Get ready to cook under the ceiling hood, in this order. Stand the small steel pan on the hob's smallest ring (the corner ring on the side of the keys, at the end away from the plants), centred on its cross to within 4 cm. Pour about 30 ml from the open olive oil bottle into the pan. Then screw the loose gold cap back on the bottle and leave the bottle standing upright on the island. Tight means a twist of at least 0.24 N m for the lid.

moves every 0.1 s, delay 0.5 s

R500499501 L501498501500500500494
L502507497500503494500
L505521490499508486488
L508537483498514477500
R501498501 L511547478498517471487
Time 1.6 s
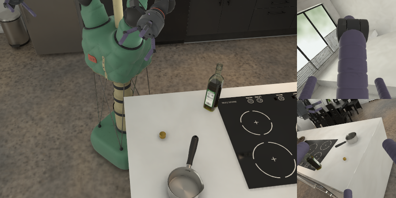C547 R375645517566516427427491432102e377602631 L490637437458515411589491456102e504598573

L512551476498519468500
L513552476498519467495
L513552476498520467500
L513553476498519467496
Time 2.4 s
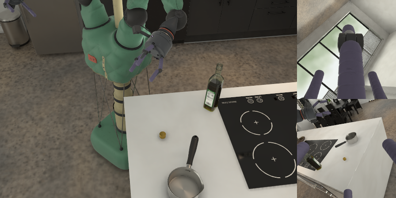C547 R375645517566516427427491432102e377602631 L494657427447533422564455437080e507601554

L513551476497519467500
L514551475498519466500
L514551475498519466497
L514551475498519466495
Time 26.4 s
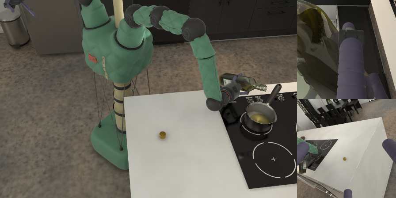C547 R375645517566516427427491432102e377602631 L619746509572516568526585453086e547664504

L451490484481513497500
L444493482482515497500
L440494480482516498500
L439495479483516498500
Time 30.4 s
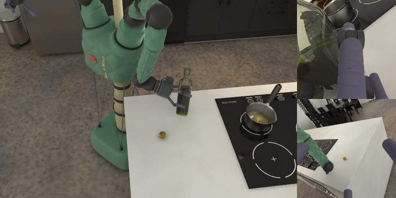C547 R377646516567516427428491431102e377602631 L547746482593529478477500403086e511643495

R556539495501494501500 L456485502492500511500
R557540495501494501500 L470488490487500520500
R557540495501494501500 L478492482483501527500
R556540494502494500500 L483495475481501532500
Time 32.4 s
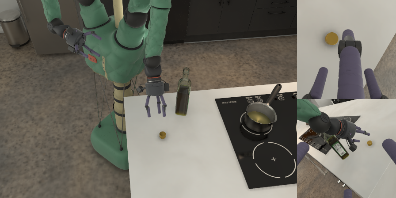C547 R441693507582520447447495415102e381614594 L510745456507582443475446420067e513614523

L514520493528509494500
L515519495524510490500
L512513497516508490500
L507506499
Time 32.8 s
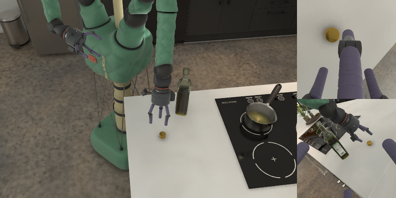C547 R441693507582520447447495415102e381614594 L512750451493594466485465408067e516617518

hold
hold
hold
hold
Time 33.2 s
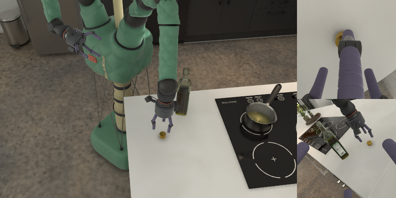C547 R441693507582520447447495416102e381614595 L516757448496600495476494403067e517626507

hold
hold
R500497503 L499499501
hold
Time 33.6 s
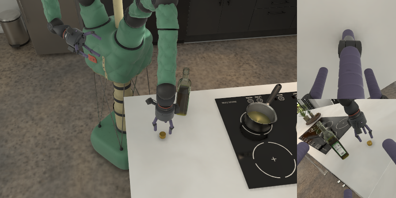C547 R441693507582520447447495415102e381613595 L517758448500600500473500404067e516629504

hold
hold
L499509501
L498520501
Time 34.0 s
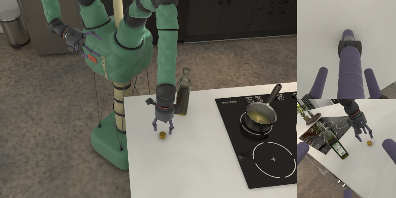C547 R441693507582520447447495415102e381614595 L517758448500600500473500404067e516629504

L498528501
L499529500
L499526500
L499522502
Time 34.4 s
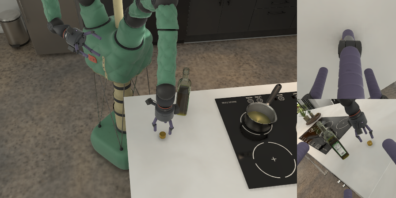C547 R441693507582520447447495415102e381613595 L517759448500600500473500404067e516629503

L499515502
R499498502
hold
L500499502500500500460
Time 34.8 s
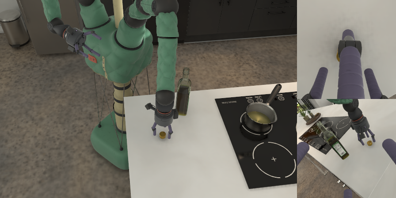C547 R441693507582520447447495415102e381613595 L517767447500600500473500404067e516635500

L500498502500500500460
L500498502500500500460
hold
L500498501500500500460
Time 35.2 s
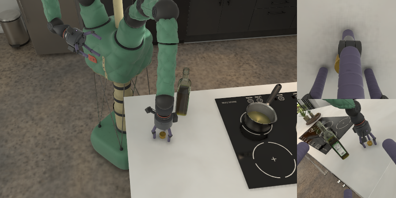C547 R441693507582520447447495415102e381613595 L516773447500600500473500404067e517639497

L500498501500500500460
L500498501500500500468
hold
hold
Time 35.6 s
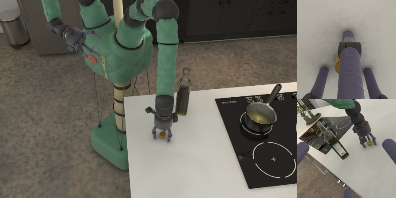C547 R441693507582520447447495415102e381613595 L516773448500600500473500404058e517639497

hold
hold
hold
L502480505500493500500
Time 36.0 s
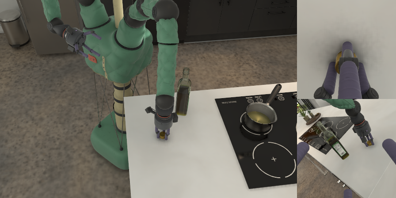C547 R441693507582520447447495415102e381613595 L517773447500600500473500404031e517639497

R503500501500499500500 L504462509500486500500
R516510500500498500500 L507443512499478500500
R532522498500496500500 L508435515500473500500
R547534496501495500500 L510432517500469500500
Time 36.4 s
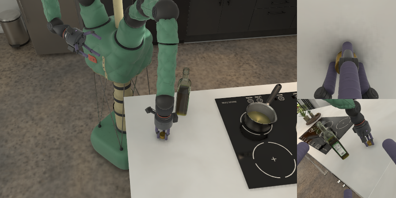C547 R441693507582520447447495415102e381613595 L517773447500600500473500404031e517639497

R555540494501494501500 L511431517501467500500
R559543493501493501500 L511432519501465500500
R560543494501493501500 L511432520501463500500
R560544494501493500500 L512432521500461500500
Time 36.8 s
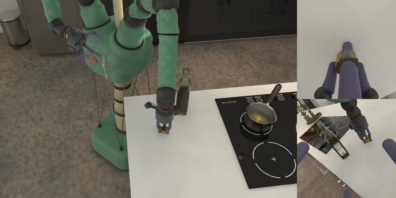C547 R443694507583520448448495415102e381614594 L518761450500600499488499401031e517632502

R560543495501494500500 L512433521500460500500
R560543494501494500500 L513434521501460501500
R560543494502494500500 L512435522501460501500
R560543494502494501500 L514437523501460501500
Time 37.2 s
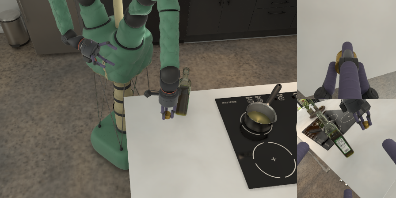C547 R460707504586521454454495411102e388621580 L521740455500600499525499403031e516618515

R560544494501494501500 L515441525501460500500
R560544494501494501500 L518448530501460500500
R560543494501493500500 L521457535500460500500
R559543493501493500500 L526469541500460500500
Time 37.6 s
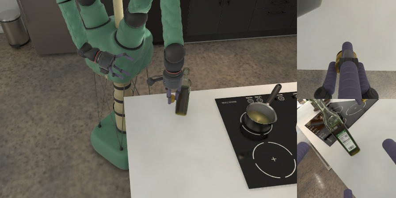C547 R480721502590522461461497408102e401632566 L525719461500600499563499423031e514607530

R557541493501494500500 L529479546500461500500
R551537495501495500500 L528489545501466500500
R542530496501496500500 L524495540501473500500
R527519498 L515498527501483500500
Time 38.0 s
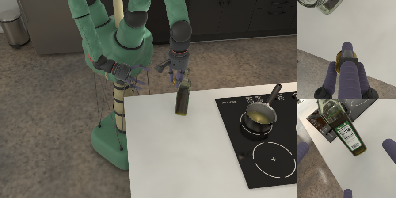C547 R499736499592523469468498405102e416644556 L530701469500600500590500457031e511600543

R514509499 L508499515
hold
L500499503
hold
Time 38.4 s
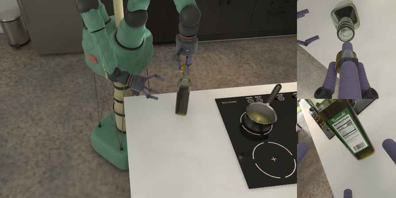C547 R517749496594524476475500403102e430659550 L539695482500600499600500497031e507596554

hold
R515503497
R530507493
R542508490
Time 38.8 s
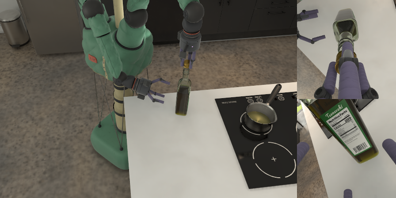C547 R522753496595524478477500403102e436665548 L542695487500600500600500508031e505596557

R545505490
R544501490
R540498491
R535498492
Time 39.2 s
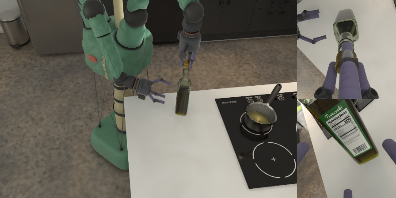C547 R524754495595524477477500403102e436665548 L542695487500600500600500508031e505596557

R529498494
R519498496
hold
hold
